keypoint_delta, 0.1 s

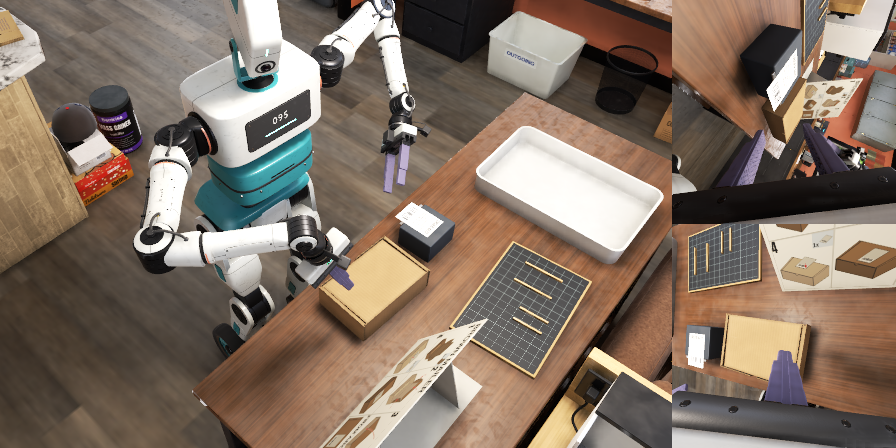R 21 1218 859, 37 92 16, -66 38 -65, 0. L 160 1276 1242, -13 37 -92, 42 -82 -39, 63. Base. Camera 1408, 0 76 65, 100 0 0

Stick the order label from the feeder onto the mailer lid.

R500500500503498503497502497 L506514495500500499500500499 B500500500
